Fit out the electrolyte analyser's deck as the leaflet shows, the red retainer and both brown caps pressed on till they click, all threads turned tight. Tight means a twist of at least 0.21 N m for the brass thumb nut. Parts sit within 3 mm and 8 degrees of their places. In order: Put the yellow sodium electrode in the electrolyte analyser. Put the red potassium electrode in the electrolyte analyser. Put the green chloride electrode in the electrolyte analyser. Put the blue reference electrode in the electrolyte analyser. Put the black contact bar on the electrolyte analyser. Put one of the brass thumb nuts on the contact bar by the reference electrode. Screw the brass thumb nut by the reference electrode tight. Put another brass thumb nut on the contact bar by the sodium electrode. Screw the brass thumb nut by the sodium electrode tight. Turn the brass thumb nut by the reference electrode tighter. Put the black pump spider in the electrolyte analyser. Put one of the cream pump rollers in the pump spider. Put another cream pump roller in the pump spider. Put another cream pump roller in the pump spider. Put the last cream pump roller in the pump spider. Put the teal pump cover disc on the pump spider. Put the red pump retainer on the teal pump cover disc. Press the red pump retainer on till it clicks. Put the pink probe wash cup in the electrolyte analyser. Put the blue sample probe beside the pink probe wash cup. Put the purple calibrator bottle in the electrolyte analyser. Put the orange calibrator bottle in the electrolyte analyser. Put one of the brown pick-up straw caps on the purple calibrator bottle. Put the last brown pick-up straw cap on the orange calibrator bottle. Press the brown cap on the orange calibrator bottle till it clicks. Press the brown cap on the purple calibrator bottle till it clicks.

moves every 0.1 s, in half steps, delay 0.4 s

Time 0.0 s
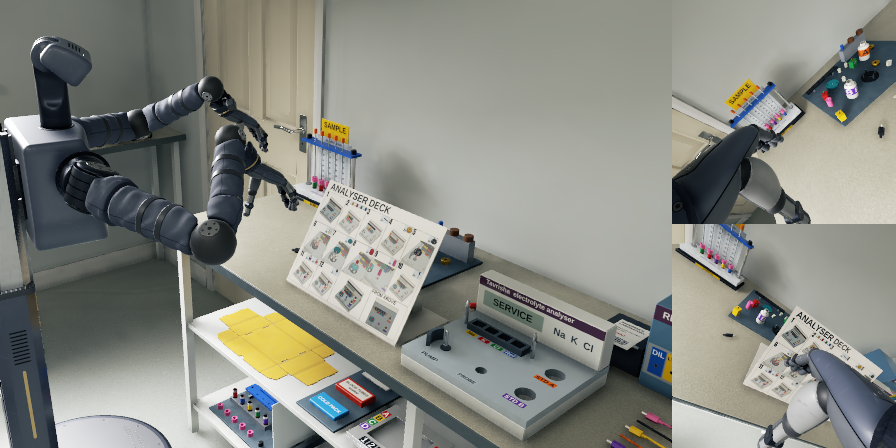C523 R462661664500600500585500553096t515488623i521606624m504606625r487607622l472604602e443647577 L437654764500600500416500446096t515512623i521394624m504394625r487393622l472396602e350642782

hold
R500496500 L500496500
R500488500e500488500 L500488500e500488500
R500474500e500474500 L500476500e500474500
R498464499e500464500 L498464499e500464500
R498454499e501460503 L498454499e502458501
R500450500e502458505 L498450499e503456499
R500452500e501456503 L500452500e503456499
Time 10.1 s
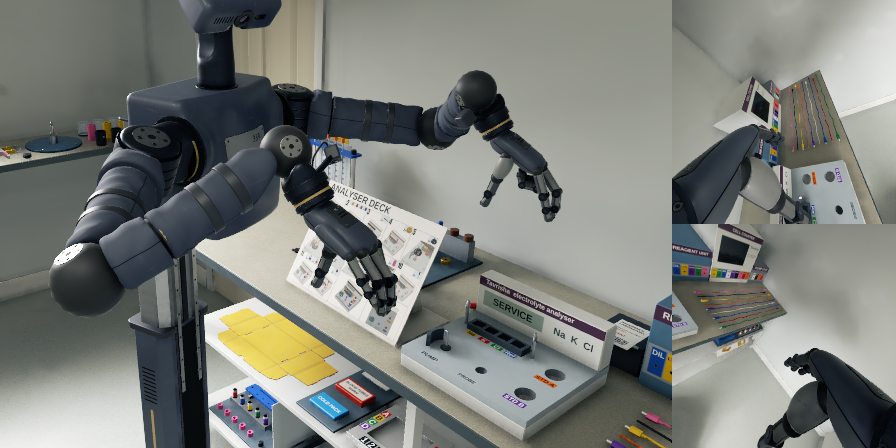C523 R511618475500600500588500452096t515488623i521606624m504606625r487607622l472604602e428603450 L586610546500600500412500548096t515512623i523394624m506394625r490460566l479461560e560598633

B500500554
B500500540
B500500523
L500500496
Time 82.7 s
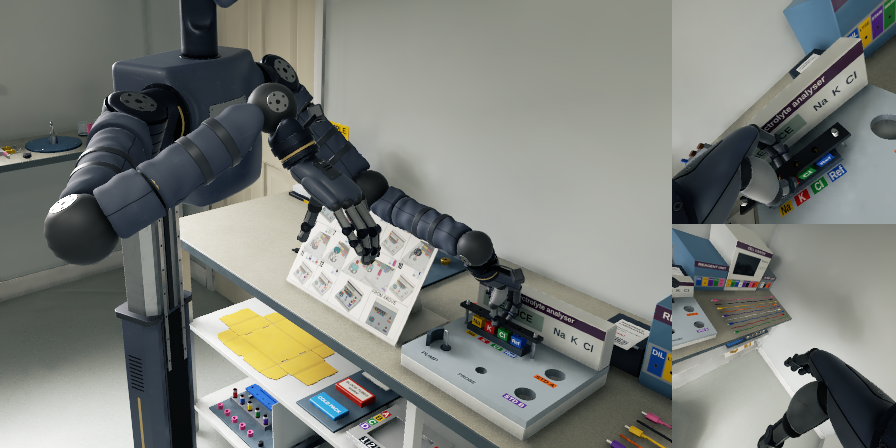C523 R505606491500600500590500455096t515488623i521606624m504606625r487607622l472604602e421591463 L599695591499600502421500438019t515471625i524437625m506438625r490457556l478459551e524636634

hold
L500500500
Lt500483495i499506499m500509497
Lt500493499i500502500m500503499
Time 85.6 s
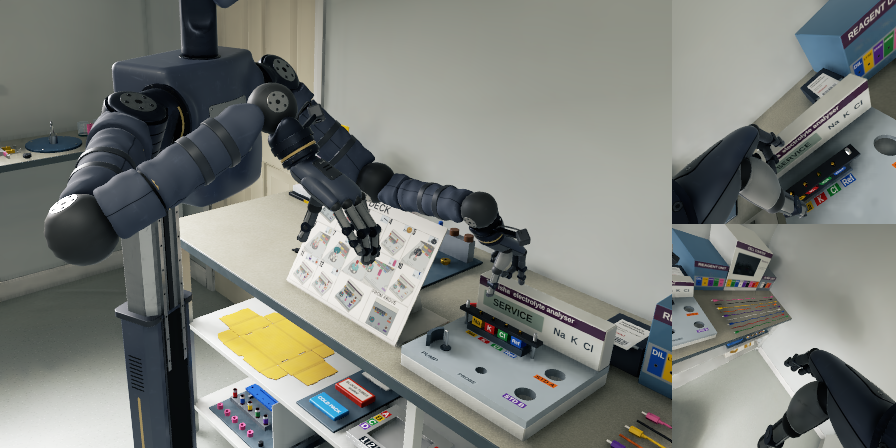C523 R505606491500600500590500455096t515488623i521606624m504606625r487607622l472604602e421591463 L599673591499600502421500439063t515505625i518400626m505455590r490460566l479461560e528633637

L508498515500504500500t500485501i500511501
L516494536500508500500t500485501i500512501
L525492562500516500500t500488500
L531494581500522500500t500488500i500508499e504494583
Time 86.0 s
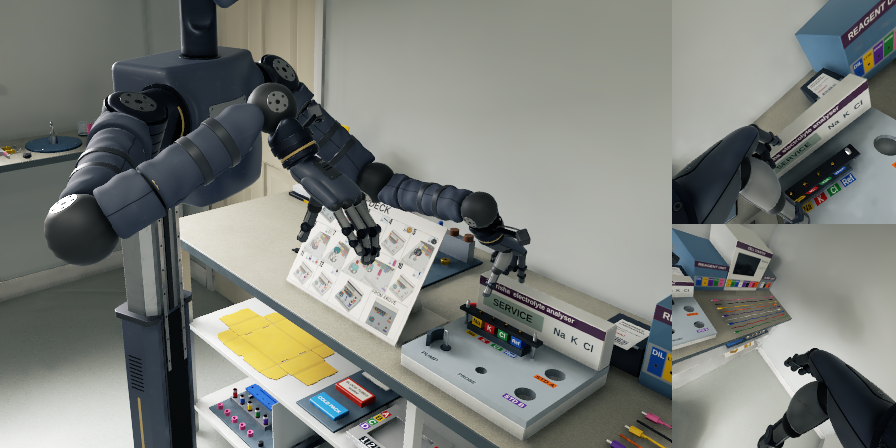C523 R505606491500600500590500455096t515488623i521606624m504606625r487607622l472604602e421591463 L599673591499600502421500439070t515512623i515397624m506456575r490460566l479461560e528633637

L536498601500530500500t500494500i500509499
L536500614498538499500t500495500i500508500
L530502620498544499500t500497500
L523502622500546500500t500495500i500504500r500500499
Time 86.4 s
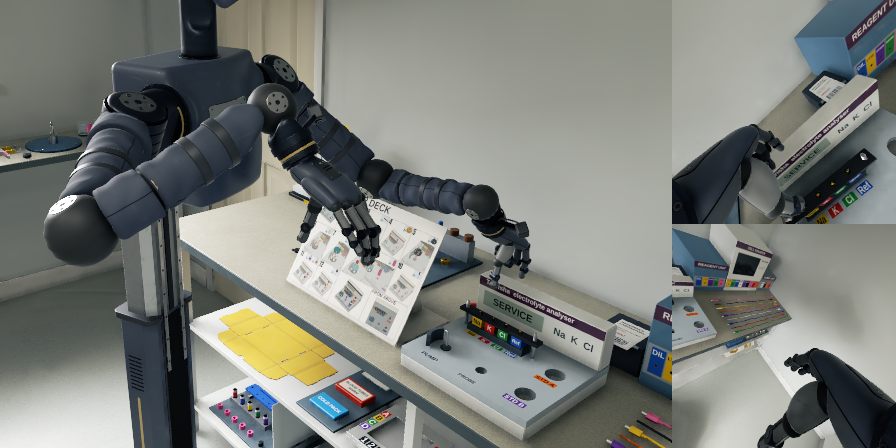C523 R505606491500600500590500455096t515488623i521606624m504606625r487607622l472604602e421591463 L603672600499600502416500446046t515495624i515410626m506456574r490460566l479461560e528633644

L514510617500548500500t500501500i500501500r500499500
L508520609498550499500t500497500i500505500
L498526602498550499500t500501500i500499500r500500501e466458596
L491528598500550500500
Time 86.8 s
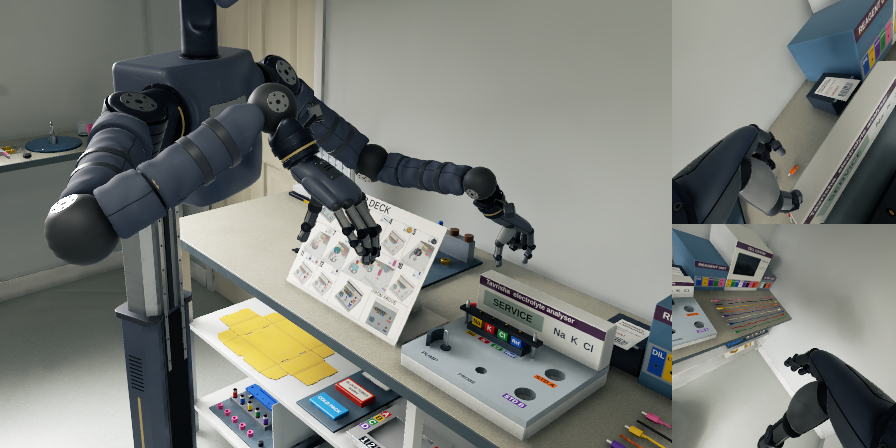C523 R505606491500600500590500455096t515488623i521606624m504606625r487607622l472604602e421591463 L610672624499600502404500472035t515488624i515419626m506456574r490460566l479461560e526631667

L483526595499550502500t500501500
L478526592497550501500
L471524587498550499500r500500499
L465526585498550499500
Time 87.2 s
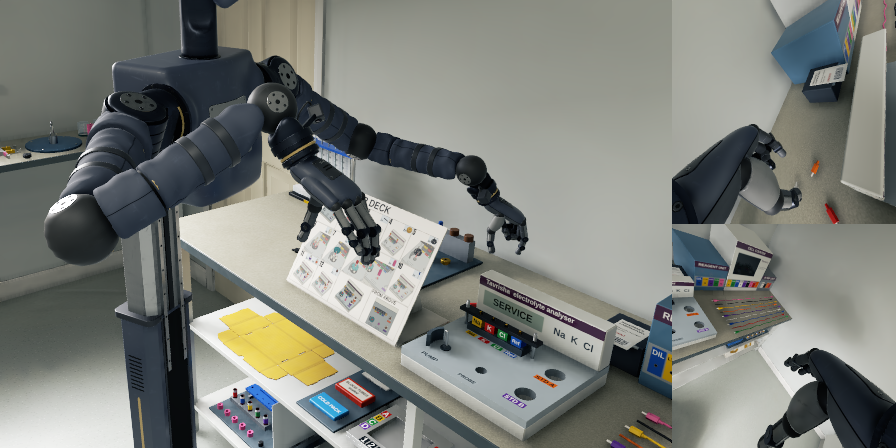C523 R505606491500600500590500455096t515488623i521606624m504606625r487607622l472604602e421591463 L611676645500600502400500503032t515486624i515422626m506457574r490459566l479461560e519623690

L457526583498550499500
L450526581499550502500
L440526578500550500500
L433526575498552499500
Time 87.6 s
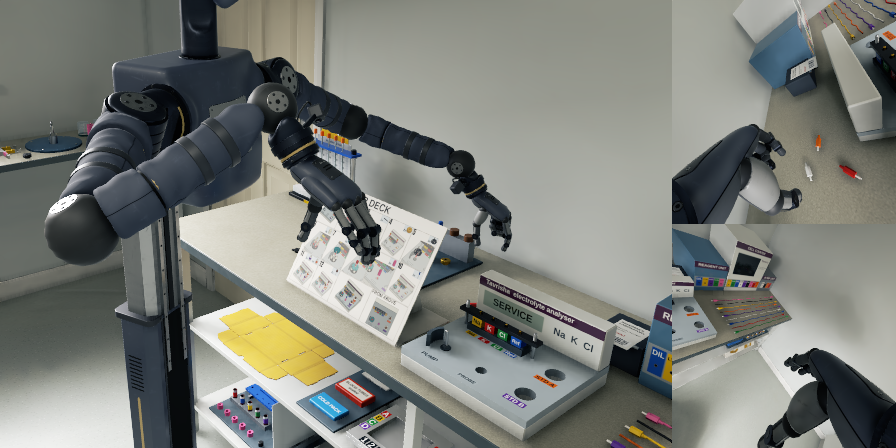C523 R505606491500600500590500455096t515488623i521606624m504606625r487607622l472604602e421591463 L605682667500600501410500543034t515487624i515420625m506457574r490460566l479461560e513614703

L422528576497552501500
L414530576499550502500
L404530573500546500500
L400530567500544500500
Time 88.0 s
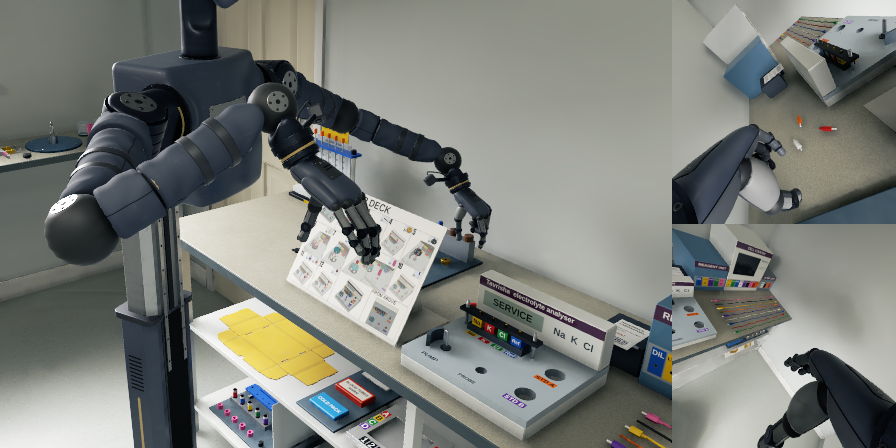C523 R505606491500600500590500455096t515488623i521606624m504606625r487607622l472604602e421591463 L594688684501600501431500572034t515487624i515420625m506457574r490460566l479461560e507611709

L402540560502538501500
L411552550501530503500
L428554536499522502500
L448550526499516502500
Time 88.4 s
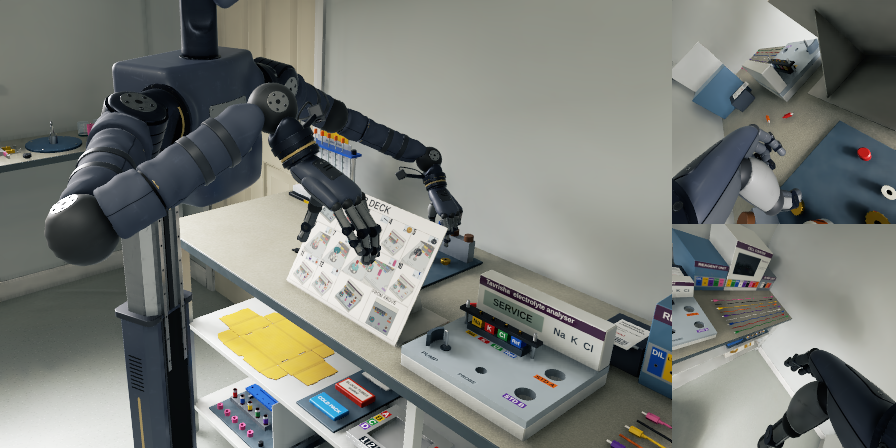C523 R505606491500600500590500455096t515488623i521606624m504606625r487607622l472604602e421592463 L575694700501600500460500592034t515487624i515420625m506457574r490460566l479461560e500612712

L469538513
L484526505502504501500
L493514502
L498506499
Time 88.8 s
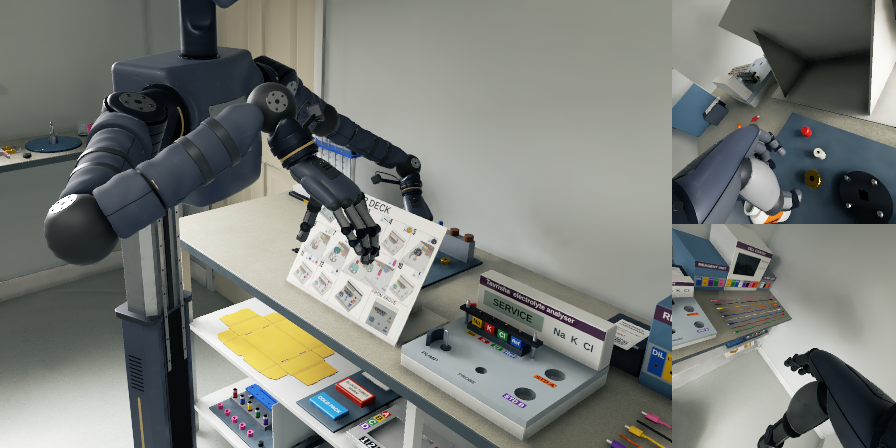C523 R505606491500600500590500455096t515488623i521606624m504606625r487607622l472604602e421592463 L559703709501600500478500597034t515487624i515420625m506457574r490460566l479461560e493615714

hold
hold
L500508500t500497500i500502500
L499516502t500495500i500505500
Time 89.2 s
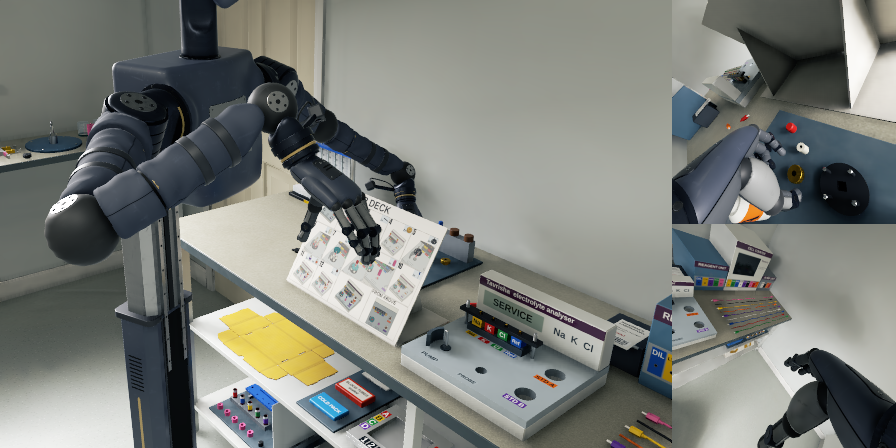C523 R505606491500600500590500455096t515488623i521606624m504606625r487607622l472604602e421591463 L555709711500600500482500598034t515487624i515420625m506457574r490460566l479461560e493619712

L499522502t500495500i500505500
L502522501t500496500i500505500
L501518498t500496500i500505500
L500512500t500496500i500505500
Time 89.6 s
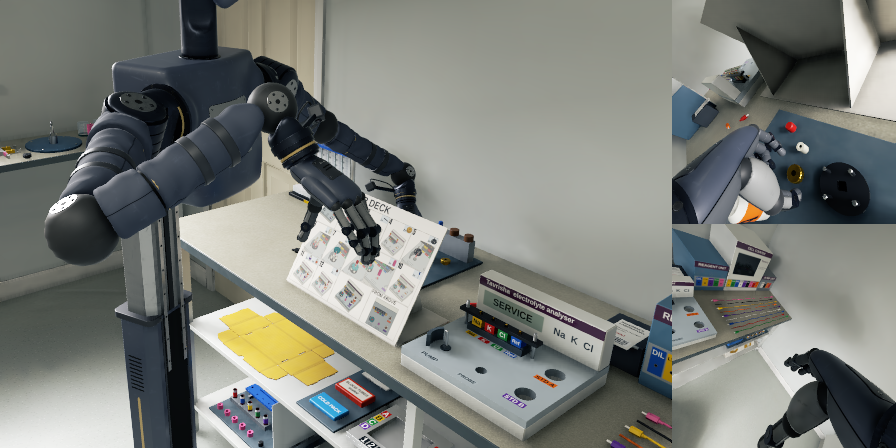C523 R505606491500600500590500455096t515488623i521606624m504606625r487607622l472604602e421591463 L555710711500600500482500598032t515486625i515421625m506457574r490460566l479461560e493620711

Lt500496500i500505500
Lt500496500i500506500
Lt500496500i500506500
Lt500495500i500506500
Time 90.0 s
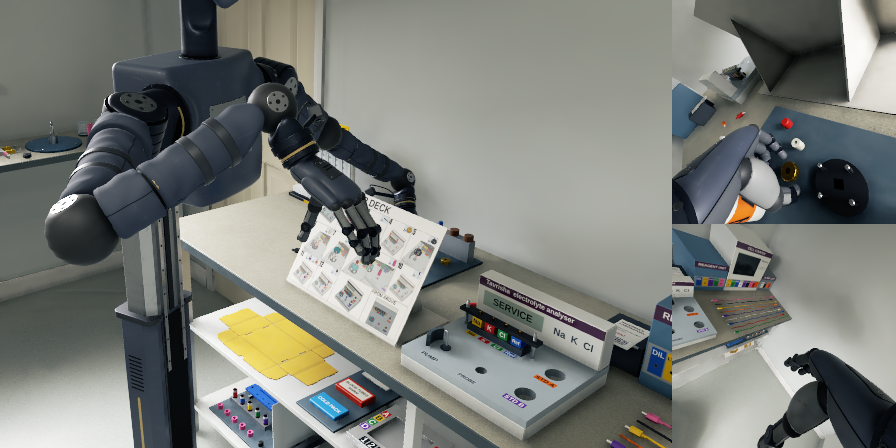C523 R505606491500600500590500455096t515488623i521606624m504606625r487607622l472604602e421592463 L555715711500600500482500598024t515480625i515427626m506457574r490460566l479461560e496623708

Lt500495500i500506500
Lt500499500i500502500
Lt500492498i501508497m500500499r500500499l500500499
Lt501485496i502515495m500500497r500500497l500500497
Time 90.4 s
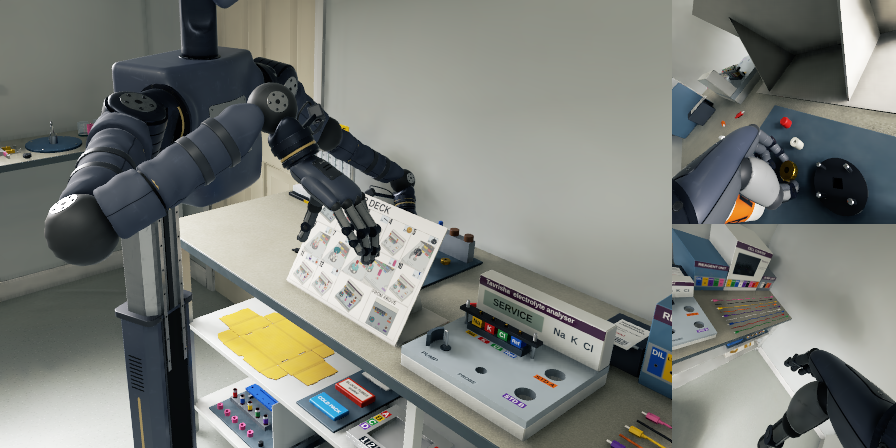C523 R505606491500600500590500455096t515488623i521606624m504606625r487607622l472604602e421591463 L555715712500600500482500598017t515476625i515432626m506457574r490460566l479461560e496624707

L500498500t502479494i503520493l501500497
L500488500m500500497r500500497
L501476498t502479494m500500497r500500497l501499498e490476520
L501462484498496499500m500500497l501499498
